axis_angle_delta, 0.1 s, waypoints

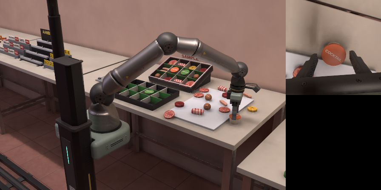R 493 -442 49, 0 0 -100, -93 -37 0, 70. Base. Camera -831 -1109 762, 66 64 -39, 69 -72 -3

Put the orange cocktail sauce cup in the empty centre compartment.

position: 0.0 0.0 -0.8; rotation: -0.05 -0.06 -1.00 0.4
base: 0.0 0.1 0.0
